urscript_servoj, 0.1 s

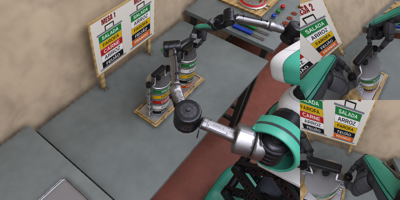R joints 90 55 -69 99 68 -67 61, 617 -187 239, 6 35 -94, 99 -17 0, 9, tips 14 30 124, 15 64 125, 7 45 62, -10 43 56, -22 42 51. L joints 100 22 -82 70 94 -57 23, 623 -45 237, -18 -30 -94, -86 51 0, 10, tips 18 -29 125, 15 -63 125, 6 -45 63, -10 -43 56, -22 -42 51. Torso joints 219. Base. Camera 36 869 1201, 41 -50 -76, -77 -64 0
servoj([1.5753, 0.9556, -1.2087, 1.7194, 1.1792, -1.1720, 1.0616]) # right
rq_move(230) # right
set_thumb([0.014, 0.030, 0.124]) # right
set_index([0.015, 0.064, 0.125]) # right
set_middle([0.007, 0.045, 0.062]) # right
set_ring([-0.010, 0.043, 0.056]) # right
set_little([-0.022, 0.042, 0.051]) # right
servoj([1.7535, 0.3778, -1.4332, 1.2203, 1.6454, -0.9981, 0.3978]) # left
rq_move(229) # left
set_thumb([0.018, -0.029, 0.125]) # left
set_index([0.015, -0.063, 0.125]) # left
set_middle([0.006, -0.045, 0.063]) # left
set_ring([-0.010, -0.043, 0.056]) # left
set_little([-0.022, -0.042, 0.051]) # left
set_torso([0.219])
set_base([0.000, 0.000, 0.0000])

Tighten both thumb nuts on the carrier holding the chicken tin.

servoj([1.5771, 0.9520, -1.2095, 1.7229, 1.1720, -1.1758, 1.0778]) # right
rq_move(255) # right
set_thumb([0.029, 0.070, 0.103]) # right
set_index([0.023, 0.028, 0.107]) # right
servoj([1.7361, 0.3511, -1.3963, 1.1561, 1.7070, -1.0365, 0.2522]) # left
rq_move(255) # left
set_thumb([0.016, -0.070, 0.105]) # left
set_index([0.023, -0.024, 0.103]) # left
set_base([0.000, 0.000, -0.0002])
